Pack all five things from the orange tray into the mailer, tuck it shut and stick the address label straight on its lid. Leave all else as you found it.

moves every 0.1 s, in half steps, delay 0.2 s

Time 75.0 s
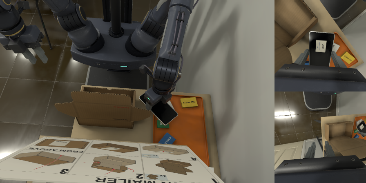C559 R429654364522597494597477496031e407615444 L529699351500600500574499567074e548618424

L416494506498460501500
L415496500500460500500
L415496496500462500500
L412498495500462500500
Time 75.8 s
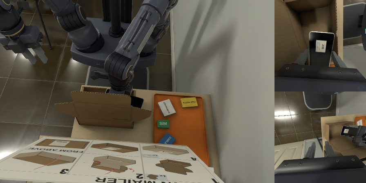C559 R428654364522597494597477496031e407615444 L493698352501600500526500597074e530619419

L452498497500478500500
L473498500500488500500
L492498502498496501500
hold
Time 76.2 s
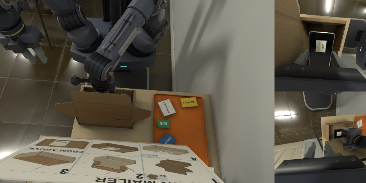C559 R428654364522597494597477496031e407615444 L479698351501600501505499600074e520622416

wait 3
L503496501
L504496500
hold
hold
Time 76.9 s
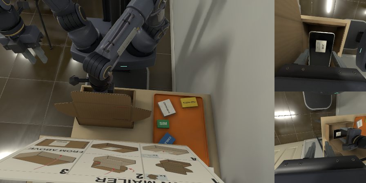C559 R428654365522597494597477496031e407615444 L479698351500600500504500600074e520622416

hold
L501522502
L501550502
L501572502
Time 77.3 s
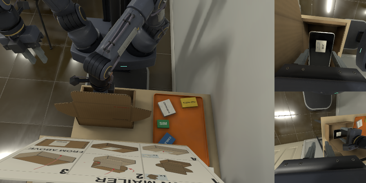C559 R428654365522597494597477496031e407615444 L479698351500600500504500600074e520622416

L500578500
L501564502
L503544501
L503532501
